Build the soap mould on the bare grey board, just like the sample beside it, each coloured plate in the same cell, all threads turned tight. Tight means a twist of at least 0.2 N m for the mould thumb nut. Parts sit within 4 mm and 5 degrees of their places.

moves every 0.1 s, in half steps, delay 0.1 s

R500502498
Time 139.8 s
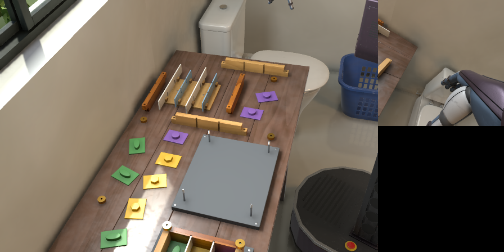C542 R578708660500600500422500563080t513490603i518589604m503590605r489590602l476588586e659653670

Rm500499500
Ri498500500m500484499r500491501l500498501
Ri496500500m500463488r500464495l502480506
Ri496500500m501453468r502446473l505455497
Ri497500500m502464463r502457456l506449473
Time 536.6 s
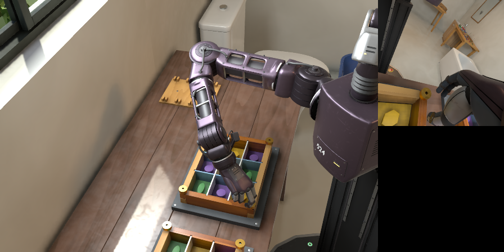C542 R518740443500600500566500425036t513515605i520564605m506564605r492534556l482533550e500679521

R396498538500494500500
R396500538
R396500538502496500500
R396502538501496502500
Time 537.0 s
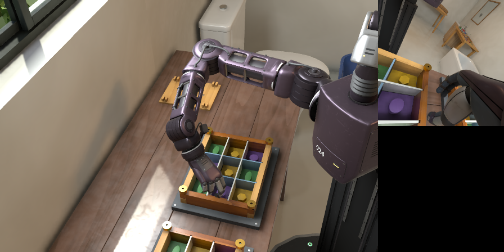C542 R497738451501600499568499427036t513515605i520564605m506564605r492534556l482533550e503680525

R405512534501494502500
R425534529e489506479
R450550519
R478548507
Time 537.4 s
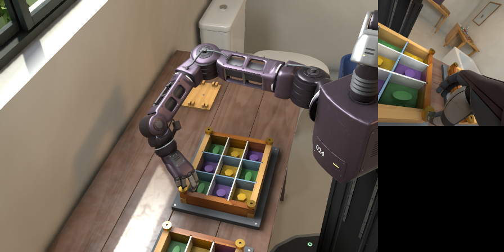C542 R480742458501600500570499429036t513515605i520564605m506564605r492534556l482533550e501682523

R496534501
R502518499
hold
hold
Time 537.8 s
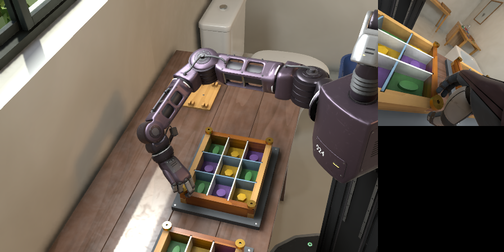C542 R478748459500600500570500429036t513515605i520564605m506564605r492534556l482533550e500684520

hold
hold
hold
R502500500
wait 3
R504502501t500505500i500495500m500495500
hold
R504502501t500505500m500495500
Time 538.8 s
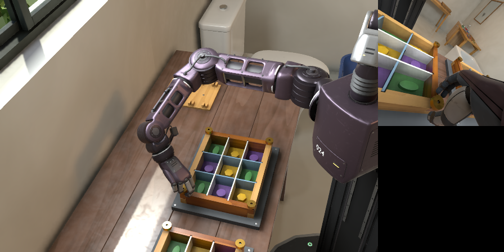C542 R479748459500600500570500429032t513517605i520561605m506562605r492534556l482533550e500684521

R502502500500504500500t500505500i500496500m500495500
R502500500500524500500t500505500i500496500m500495500
R502500499500548500500t500505500i500496500m500495500
R502500499500566500500t500505500i500495500m500501500
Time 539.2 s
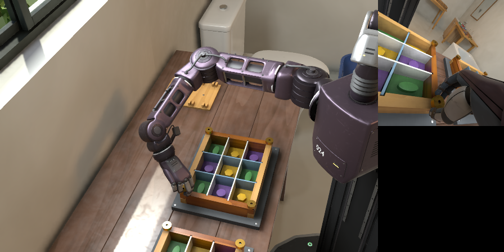C542 R479748459500600500563500422021t513522605i520556605m506557606r492534556l482533550e501684522

R502502499500572500500t500500499i500495500e529486550
R500500498500572500500t500506498i499498499m499496498
R500500498500570500500t501513496i499496498m499490497r500500498l500500498
R499502498500564502500t502520493i498492497m499487495
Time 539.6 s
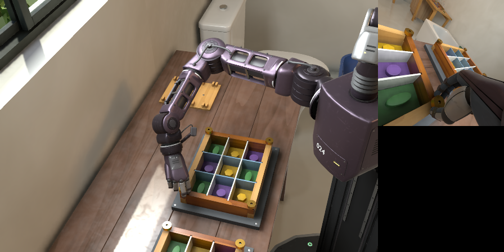C542 R479748459501600500519500402019t512524604i520554605m505558605r492534556l482533550e506683531

R499502498500556502500t504523492i498490497m499485495r500500497l501500498
R499500498498550500500t506525490i497489496m500485494l501501498
R497500497498548500500t508525490i497489496m500484494r500500498
R494500499500544500500t510526490r500500498l500500498
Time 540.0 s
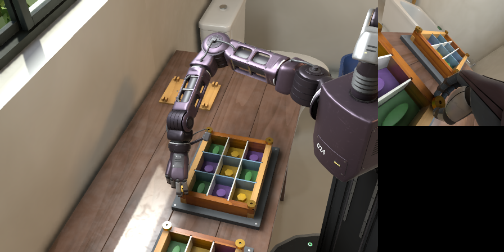C542 R479748459500600499482500402016t507526604i521553605m505557605r492534553l483533547e510681536

R496502499502542500500t512526490r500500498l500500498
R498502500502542500500m498486494r500500498
R500502500502540500500
R498502500500526500500t512527489r500500498l500500498
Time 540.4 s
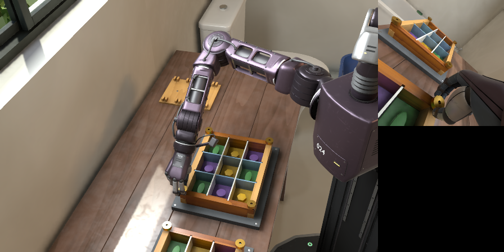C542 R479748459500600500455500410016t510525604i520552605m505556606r492534550l482534545e511681538

hold
hold
Rt508526489m500484493r499501499l500501499
hold
R493502502502506500500t504513496i499495499m499492497
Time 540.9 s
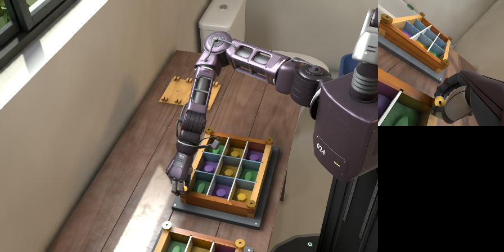C542 R480748458500600499449499414015t512526604i520552604m505556606r492534548l482534543e511682538

R495502503502508500500t499500500i500499500m499500500r501499501l500499500
R496502501502500500500t500498500i500502500m499502500
R496502501502480500500t500496500i500504500m499504500
R498504501502466500500t501493500i500507500m499506500r500500502l500500501
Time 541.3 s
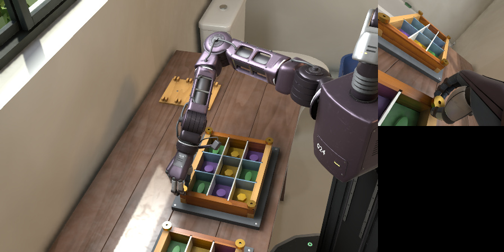C542 R479747459500600499448499415019t511524605i521554605m505558606r492534549l482534543e511682538

R500504500502462500500t501493500i499508500m500504500r499500503l500499503
R500502498500464500500t501496500i499507500m501500500r499499503l501499505
R500500498500466500500i499502500r500500502
R502502500500464500500i500499500m500499499r500500502
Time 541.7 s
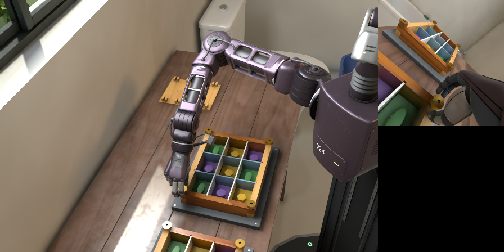C542 R479748459500600500469500405033t512517605i520562605m505563606r492533551l482533546e511681537

R502502500502462500500r500500502l500500502
R502502499500460500500
R503502497500456500500r500500502
R502502499500454500500l500500501
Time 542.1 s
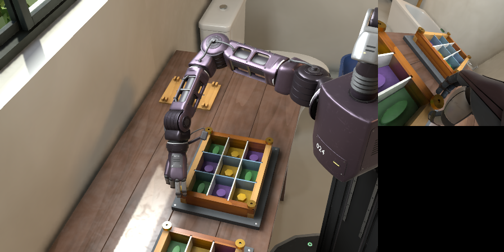C542 R479748459500600500498500400032t512517604i520561605m505562605r492533554l482532549e509682535

R500500498500452500500
R500500498500460500500
R502502499500478500500
hold
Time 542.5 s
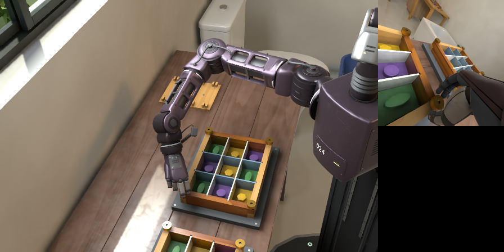C542 R479747459501600500527499404032t512517604i520561605m505562605r492533555l482532550e506684531

hold
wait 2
Rt500505500i500496500m500496500
hold
Rt500505500i500496500m500496500
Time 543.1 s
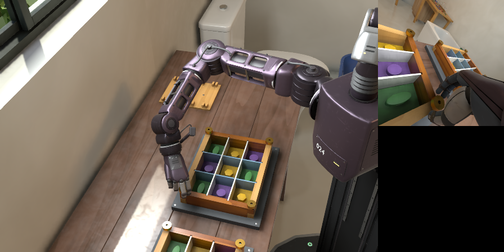C542 R479748459501600500528500404030t513518605i520561605m505561605r492533555l482532550e506684531

Rt500504500i500496500m500496500
Rt500504500i500496500m500496500
Rt500504500i500496500m500501500
Rt500500499i500499500m500499500
Rt501510497i499496499m500494498r500501499l500501499
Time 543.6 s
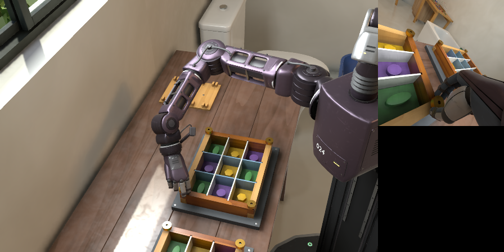C542 R479748459501600500528500404019t513524604i520555605m505557605r492534555l482533549e506684531

Rt502519493i499492497m500489496r500500498l501500498
Ri499491497r500500497
Rl501500498
Rm499490496r500500498l500500498
R500500500500502502500t502518494r500500498l500500498
R500500498500514502500m499489496r500500498l500500498
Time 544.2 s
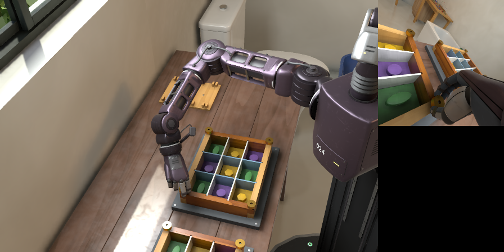C542 R479748459501600500527499404017t513525604i520554605m505556605r492533551l482533547e506684531

R500500498500530500500t502520493i498491497r500500498
R500500498500540500500t502523492i498490497m500487495r500500498l500501498
R500502498500546500500t503524490i498489496m500486494r500501498
R500502498500546500500t505524490
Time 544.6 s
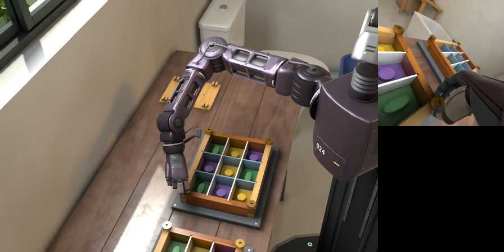C542 R479748459500600500504500400016t510526604i521553605m505557605r492534549l482533544e509683535

R499500498500546500500l500501499
R499500498500546500500t509524491r499501499
R497500497500546500500
R496500499500544500500
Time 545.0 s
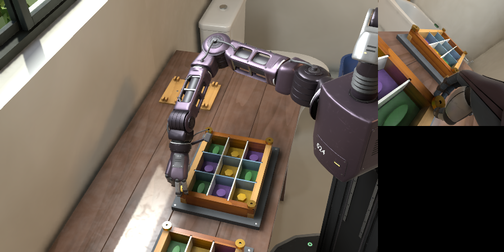C542 R480748459501600499474500404015t506526603i521552604m505557605r491535548l482534543e511682537

R496500499502544500500t513524490m499485494r500501499l500501499
R494500499501544502500
R496502499500544500500t516524490i496489496r500501499
R500502500500542500500
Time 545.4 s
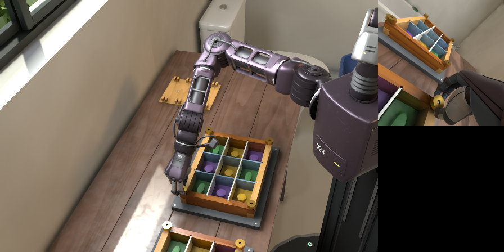C542 R478748459500600500447500415015t507526603i521554605m504554605r492536547l482535543e512683538

R502502499500536500500t515524490i496486495m501489495
R503502497500524500500
Rt517524490
hold
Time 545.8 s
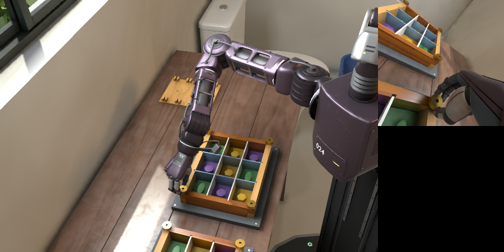C542 R478748459500600499434499425014t508527603i520555605m505551603r492536547l482535543e512684538

Ri498484494m499494497
R510500494
R510500494500502498500t508513496i499492498m500497499
R510500494500506500500t500499500i499500500m501500500
R510502492500496500500t500498500i499502500m501503500
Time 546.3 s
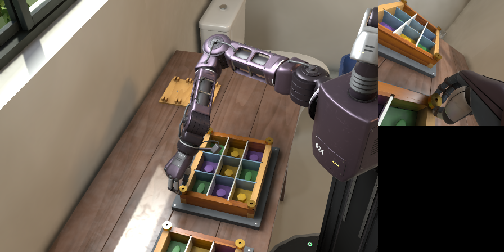C542 R478748459500600499432499427015t508526604i520556605m505551603r491536547l482535543e511684538

R510502494500474498500t501496500i499504500m501504500
R509502496500458498500t503493501i500506500m500507501r500500501l500500501
R507502498500456500500t505492501i500506500m500508501r500498505l501497503
R504502499500458500500t504495501i500501500m500507501r500499504l500499503
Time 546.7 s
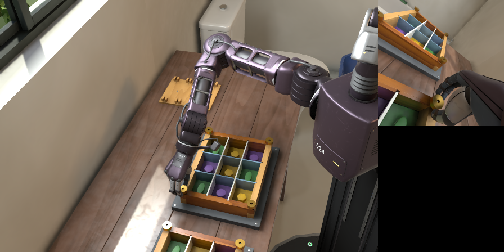C542 R479748459500600500450500414029t510519604i520562605m505559604r492535548l482535544e512683538

R500502500500462500500i500499500m500503501r500498504l500498505
R500502498500464500500t501500500m500500501r500500504
R500500498500464500500r500500504l501499503
R502500499500462500500m500499500
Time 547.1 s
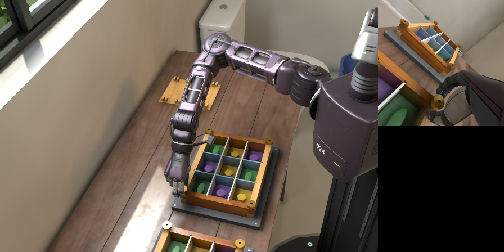C542 R479748459500600500470500405032t512517605i520561605m505562606r492534553l482533548e511682538

R502502499500460500500l501500501
R502502499500458502500l500500501
R500500498500456502500
R502502499500452500500
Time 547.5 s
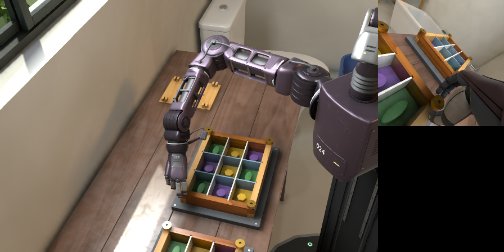C542 R479748459500600500497500400031t512517605i520561605m505561605r492534555l482533550e510683536

R502502500500450500500
R502502500500458500500
hold
hold
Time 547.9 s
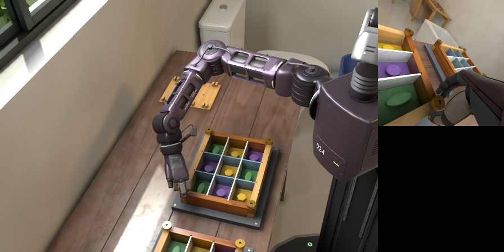C542 R479748459501600500527499404031t512517605i520561605m505561605r492534555l482533550e507685532

hold
Rt500505500i500495500m500495500e496482499
hold
R501500496t500505500i500495500m500495500
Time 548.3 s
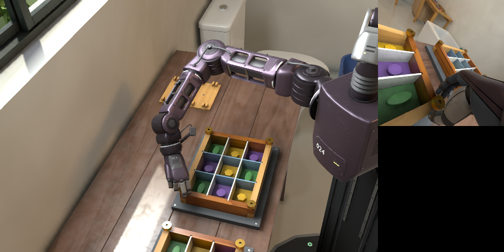C542 R479748459501600500527500404027t512519605i520559605m505559606r492534555l482533550e506684531

Rt500505500i500495500m500494500
R502502499t500504500i500495500m500499500
Rt500499500i500494500
Rt501506498i500497499m500495498
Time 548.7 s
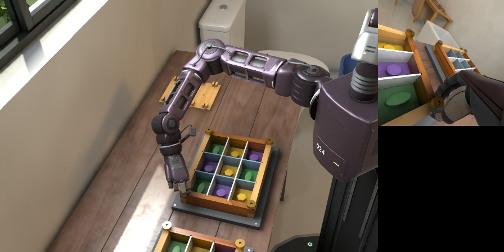C542 R479748459500600500527500404020t512522605i520553606m505557606r492534555l482533550e506683531

Rt502516495i499494497m499490496r500500498l500501498
Rt502520494i499492497m499489496l501500498
Rr500500498l501500498
Rm500489496r500500498l501500498
Rt502518494i498492497r500500498
Rt502519493r500500498l500500498
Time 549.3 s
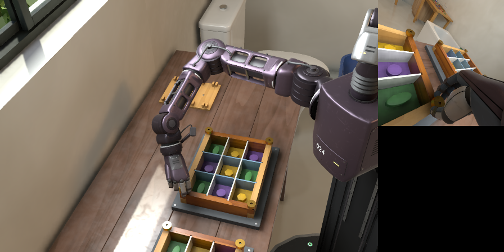C542 R479748459501600500527500404016t513525604i520552605m505555605r492534552l483533547e506683531

R500500498500510500500
R500500498500522500500t502520493i499491497m499488495r500500498l500500498
R500500498500530500500r500500498
R500500498500534502500t503523491i498489496m499486494r500500498l500501498
R500500498500534500500t505525490m500485494r500501498
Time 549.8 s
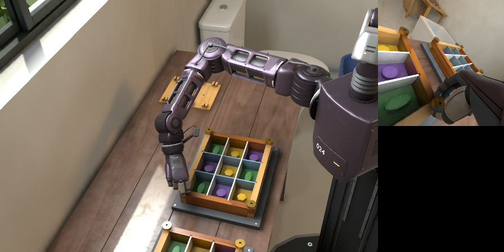C542 R479748459501600500513500401016t511525604i520552605m505556606r492534549l482533545e508683534

R499500498500536500500m500484493
R496502499500536500500l500501499
R496502499501536502500t508525490r500501499e510486511
R496502499502534500500
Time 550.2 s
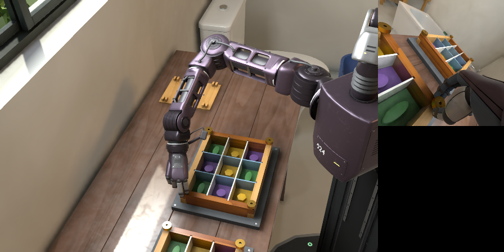C542 R480748459501600500490500401016t508525604i520551605m507557606r492535548l482534543e510681536

R496502499500534500500t511525490
R496502499500536500500
R494500499500538500500t515525490m497482492
R494502501500538500500
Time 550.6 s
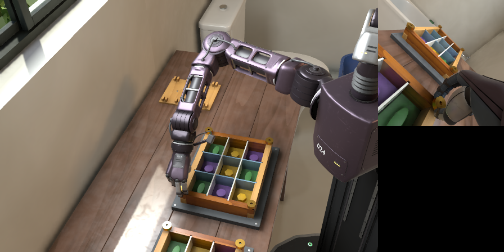C542 R480748459501600500468500405015t505526603i520549604m508557606r492536547l482535543e511681537

R494502501500536500500t517526489
R494500501501536502500
R494500499501536502500t519525489m498481492
R494500501502534500500
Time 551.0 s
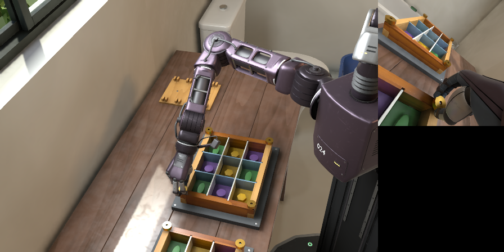C542 R480748458500600499447500415014t511527604i521549604m507557606r492536547l482535543e511682538

R491500502500530500500t507522490m498480491
R492502506500522500500t493510496i498492497m498484493
Rt493506498r499501499
Rm499487495
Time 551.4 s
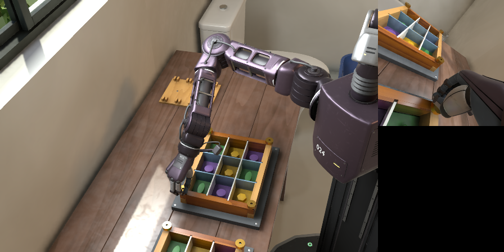C542 R479747457501600499435499424000t523543597i519548604m506552605r492536547l482535543e511683537

Rt493507497i499490497
Rt494508497m500486494
Rt495505498i499492497m499488494r500500501
Rt493493502i500501499m499497497r500499503l500500502
Rt491479505i501511500m500506499r500498506l501498506
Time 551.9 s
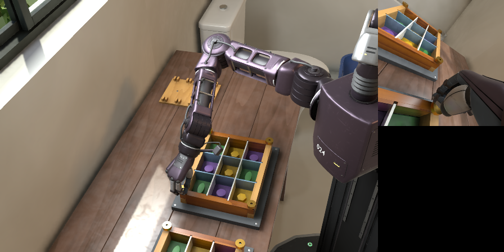C542 R479747457500600498434499425000t523543599i519547604m506552605r491536548l482535543e511683537

Rt490474506i501514501m500509500r500498507l500499504
Rt488470506m499509500
Rt487470505i500506501m499506501r500499503l500500501
R498510510504500501500t485471503m500502500
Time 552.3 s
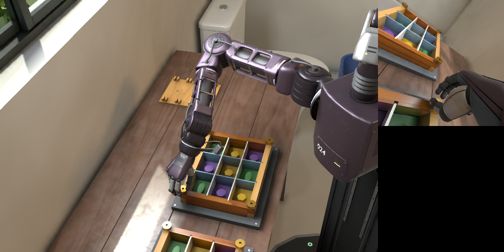C542 R479747458500600499433499426022t519525603i520560605m505561605r491534554l481534547e511682537

Rt493490500r500500501l500500501
Rt500504500m500499500l500500501
Rt503509500l500500501
Rt504508500
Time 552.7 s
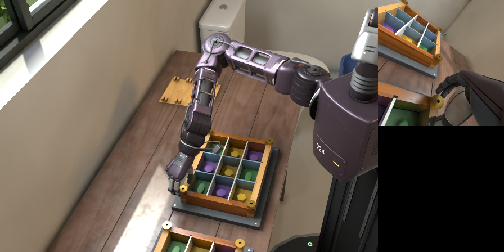C542 R479747459500600500433500426038t510511604i520561605m505561605r491534555l481533549e511683538

Rl501500501
Rt501502500
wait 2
R502504499
hold
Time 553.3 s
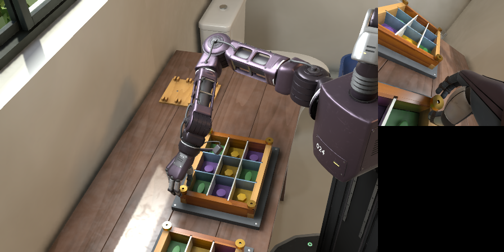C542 R479747459500600500433500425031t512517604i520561605m505561605r491534556l482533550e511683538

hold
R503502497
hold
hold
R500502498500504500500
